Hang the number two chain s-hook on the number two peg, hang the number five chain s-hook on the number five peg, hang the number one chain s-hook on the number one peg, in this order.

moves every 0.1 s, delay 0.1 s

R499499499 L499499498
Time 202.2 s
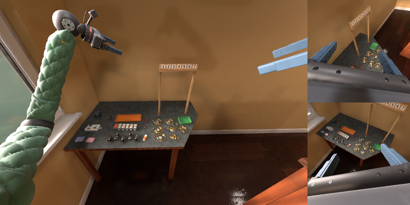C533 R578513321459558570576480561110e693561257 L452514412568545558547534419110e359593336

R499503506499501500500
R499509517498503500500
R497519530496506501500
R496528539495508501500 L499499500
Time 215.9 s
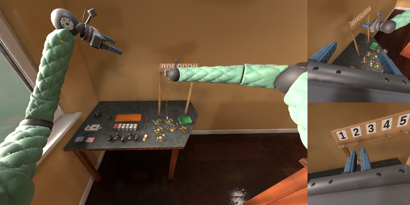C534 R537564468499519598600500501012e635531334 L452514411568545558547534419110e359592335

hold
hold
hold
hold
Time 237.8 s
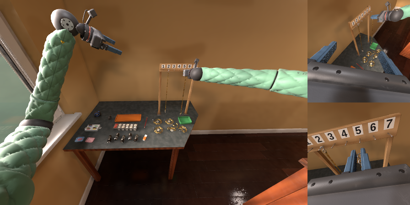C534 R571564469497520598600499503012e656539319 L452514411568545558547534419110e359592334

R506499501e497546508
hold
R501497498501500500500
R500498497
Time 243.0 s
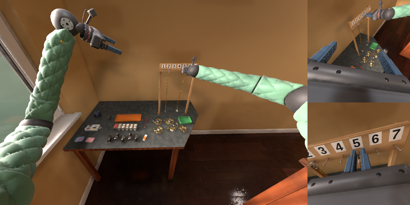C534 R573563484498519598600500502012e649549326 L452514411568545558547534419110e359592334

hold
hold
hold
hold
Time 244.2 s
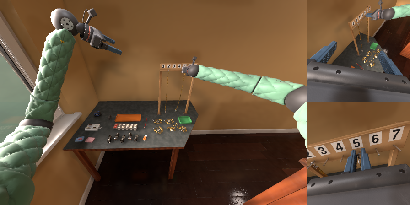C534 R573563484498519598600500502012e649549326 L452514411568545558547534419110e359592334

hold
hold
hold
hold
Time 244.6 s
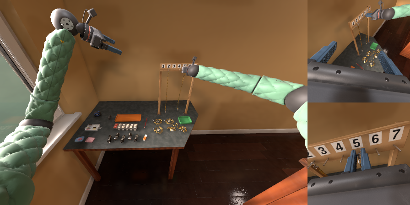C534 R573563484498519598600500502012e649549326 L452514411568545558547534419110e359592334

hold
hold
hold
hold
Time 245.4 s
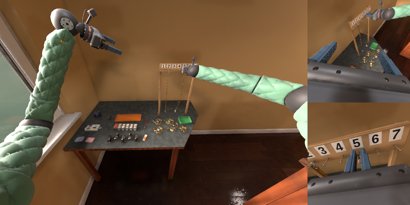C534 R573563484498519598600500502012e649549326 L452514411568545558547534419110e359592334

hold
hold
hold
hold
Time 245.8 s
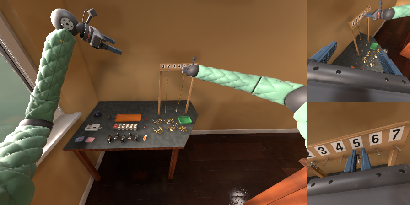C534 R573563484498519598600500502012e649549326 L452514411568545558547534419110e359592334

hold
hold
hold
hold
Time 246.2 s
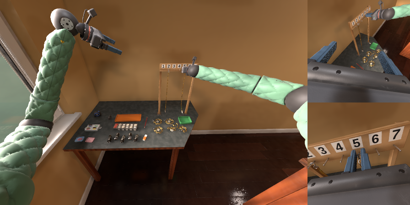C534 R573563484498519598600500502012e649549326 L452514411568545558547534419110e359592334

hold
hold
hold
R501499499500500500514
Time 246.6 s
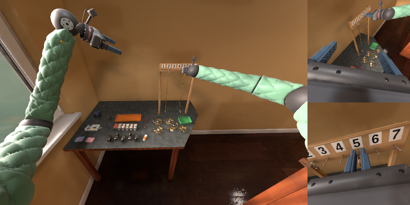C534 R573563484498519598600500502012e649549326 L452514411568545558547534419110e359592334

hold
hold
R501498498
hold
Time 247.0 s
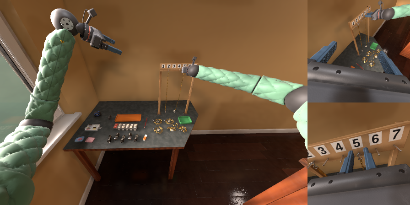C534 R573563484498519598600500502026e649549326 L452514411568545558547534419110e359592334

R501498493
R501500486
R502503474
R503508462e516508486
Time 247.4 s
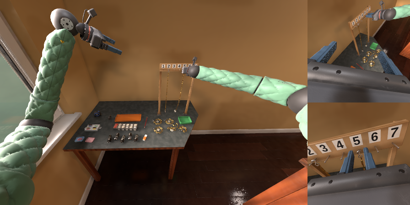C534 R573563480498519598600500502026e650549325 L452514411568545558547534419110e359592334

R504516456498497498500e519506483
R504524455495494496500e520503480 Le506504503
R504531459492491495500e519499480
R504538463490489493500e517496481
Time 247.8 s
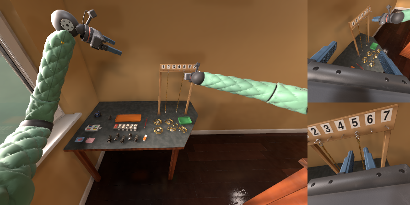C534 R574572463494524597600496507026e660551316 L452514411568545558547534419110e358592334

R504540468490487492500e512492486
R503542471490486492500e509491489
R502531479492489494500e504500495
R501513490e501513499
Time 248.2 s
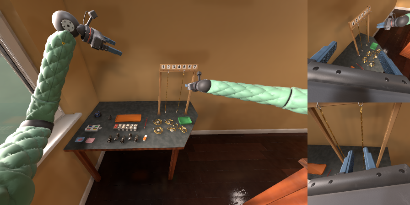C534 R575590450480538590596488526026e668549306 L452515411568545558547534419110e359593335

Re497522504 Le505503504
Re497525505 Le504500502
Re496524505
Re497528503
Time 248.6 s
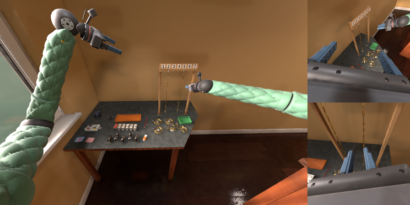C534 R575591449478541589595487529026e670555304 L452514411568545558547534419110e359592335

R500498498e495526505
Re494527505
Re494528504
Re493528504
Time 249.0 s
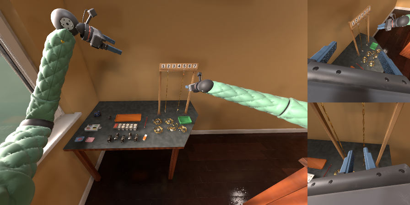C534 R575591449478541589595487529026e670568304 L452514411568545558547534419110e359592335

Re493527504
Re492529504
Re491530504
Re489530505
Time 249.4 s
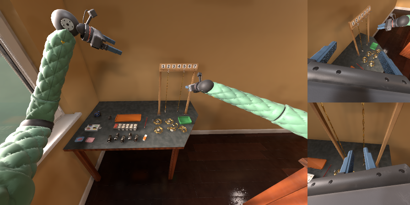C534 R575591449478541589595487529026e669576303 L452514411568545558547534419110e359592335

Re489527505
Re488528505
R501500498500500500494e489528503
R501516491497495497500e497516497
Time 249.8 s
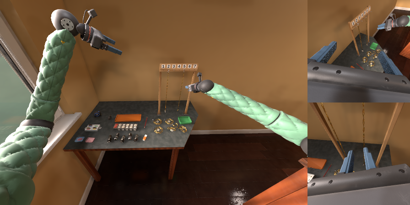C534 R575591449478541589595488529026e666587303 L452514411568545558547534419110e359592335

R502535482494489494500e506502491
R504545479492485493500
R504548479491484494500
R503548481492484494500
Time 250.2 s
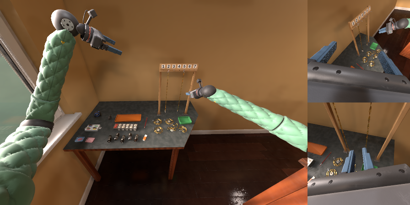C534 R576609442466552578586484548020e670589297 L452514411568545558547534419110e359592335

R503549483492484494500
R502551485492483495500e499499502
R502549486493483495500
R503549486493483495500
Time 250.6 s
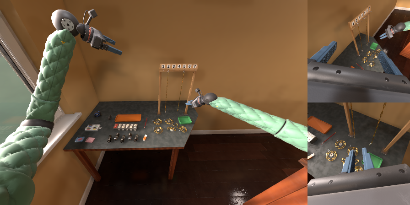C534 R577628437455562564573483567020e671588295 L452514411568545558547534419110e359592335

R503550487493483496500
R502549489494483496500
R502550489494482496500
R501551490494482497500
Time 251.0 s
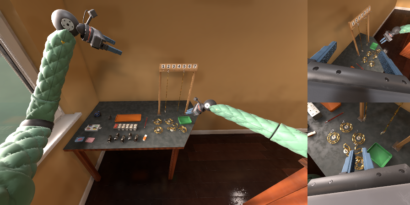C534 R578650432445570545553487584020e670593296 L452514411568545558547534419110e359592335

R502551492494482498500
R501550493494482499500
R501551493495482499500
R501549494495482499500
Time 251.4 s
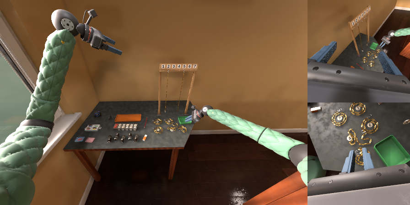C534 R579672429438575523528494596020e662603300 L452514411568545558547534419110e359592335

R501545495496483499500
R500534497497487500500
R500522498498492500500
R500509499
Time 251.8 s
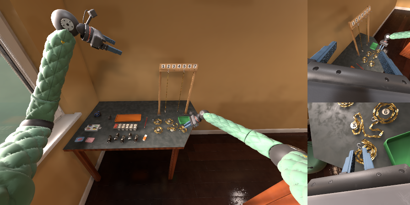C534 R579689427434575505507499600020e652612306 L452514411568545558547534419110e359592335

hold
hold
R501498499500500500500
hold
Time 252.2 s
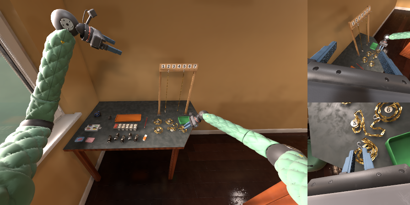C534 R579691427435576504505500600020e650613307 L452514411568545558547534419110e359592335

R499499499500500500491
R490501499
R479504500500500500484
R472507500
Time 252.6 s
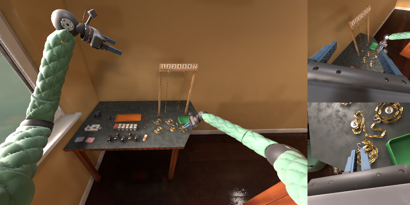C534 R576692427435576504505500600000e649613308 L452514411568545558547534419110e359592335

R473509500e479507515
R481511500 L500498498
R490512500
R496511499
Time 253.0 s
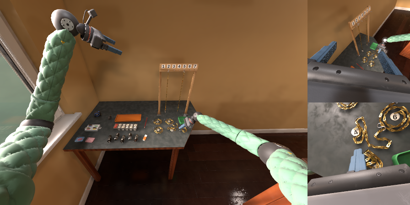C534 R567697428435576503505500600000e645616311 L452514411568545558547534419110e359592335

R499508499500500500512
R501504499
R501501499
hold
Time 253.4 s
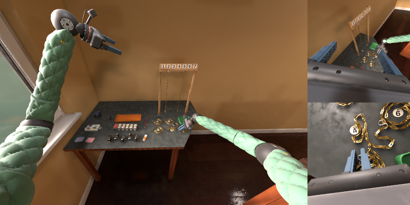C534 R566700428435576503505500600012e642618312 L452514411568545558547534419110e359592335

R500498499500500500511
hold
R501499500
hold
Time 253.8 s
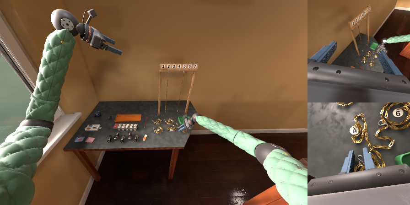C534 R566700428435576503505500600023e642618312 L452514411568545558547534419110e359592335

hold
hold
R502498498
R503499498
R503500499
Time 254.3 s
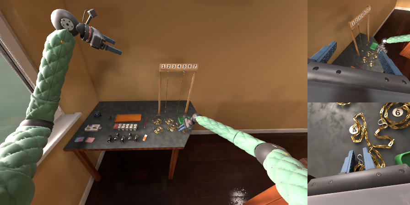C534 R567701428435576503505500600023e642618312 L452514411568545558547534419110e359592335

R502501499
hold
hold
R501499499501500500477
hold
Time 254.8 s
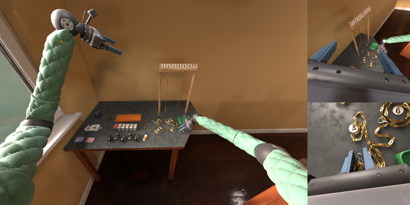C534 R567701428435576503505500600023e642618312 L452514411568545558547534419110e359592335

hold
hold
hold
hold
R500492499
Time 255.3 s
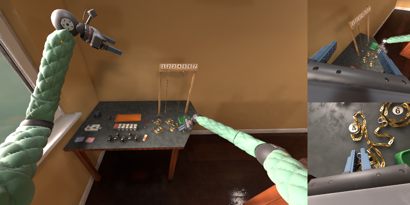C534 R568701428435576503505500600012e642618312 L452514411568545558547534419110e359592335

R500482499
R501467500498502500500
R503456501496504500500
R505448502493507500500
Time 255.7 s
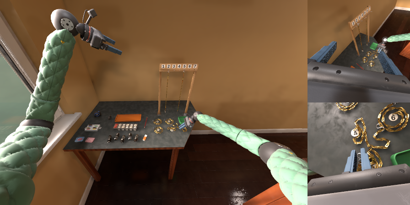C534 R568690428435576504508502600012e647612311 L452514411568545558547534419110e359592335

R506447503491511501500
R507446505489513501500
R507446505488514501500
R508445505488514501500
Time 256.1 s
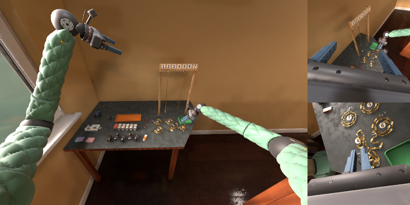C534 R570670430435576504523515596012e651605311 L452514411568545558547534419110e359592335

R509445504488514501500e503474510
R507446504487514501500
R508445505488514501500
R507446503490513500500
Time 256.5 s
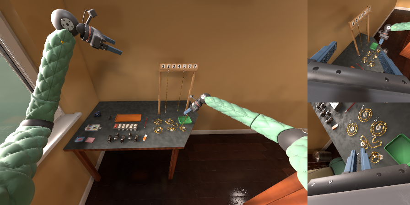C534 R573648433435576504542533584012e656593312 L452514411568545558547534419110e359592335

R506445503492514500500
R504445502498514500500
R503445500504513500500
R502444499508512499500
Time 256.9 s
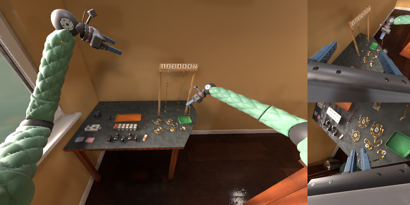C534 R576625434436576512558538572012e661582311 L452514411568545558547534419110e359592334

R502444499510512499500e512479491
R501443499511513499500e511477492
R500445498511512500500e509479493
R500445499511512500500
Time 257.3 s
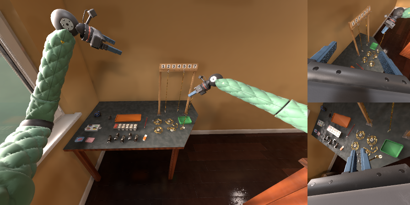C534 R576602434442574534572527564012e668572305 L452514411568545558547534419110e359592335

R499445500512513499500
R494445502512512499500
R488446506512512499500
R480452512511512500500
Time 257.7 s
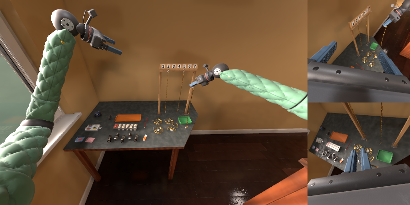C534 R575579435450567555582516554012e672563300 L452514411568545558547534419110e359592335

R472460517511512500500
R464474522512513500500
R460487525512513500500e470499536
R456494527513512500500 Le503502502
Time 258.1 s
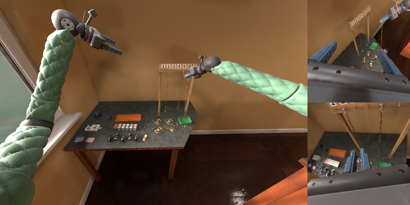C534 R560564446464555575592508538012e664556311 L452513411568545558547534419110e359592336

R457496527512512500500e462513539
R458496526512512500500
R459500525512512500500
R459497525513513500500
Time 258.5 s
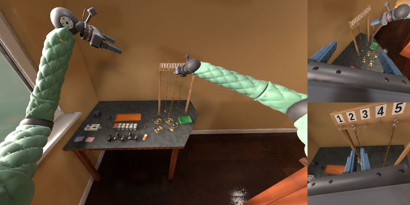C534 R545563456476543587597503525012e654559322 L452513411568545558547534419110e359591335

R461500523513512500500e451523534
R474499516510509500500
R487499508506506500500
R493500504504504501500
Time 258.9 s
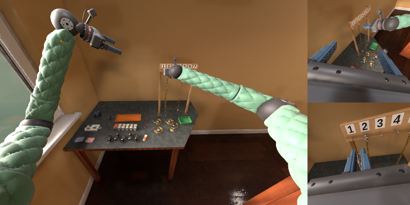C534 R531564464489529595599500511012e637567334 L452514410568545558547534419110e359592334

R492499503504504501500e482500511 L504497497
R490499503504503500500e485467512
R489498504504503500500e486439511 L501498499e504504502
R490498503503503500500e482427510 Le504504502
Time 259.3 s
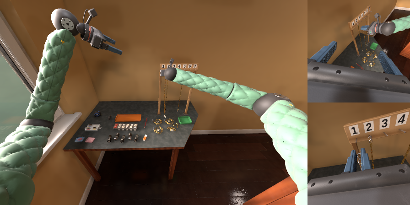C534 R526564467494522597600500506012e632563338 L453514410568545558547534419110e359592335

R495498502502503500500e478427507
R502497501501503500500e481446504 L501498498
hold
R504499499500500500500
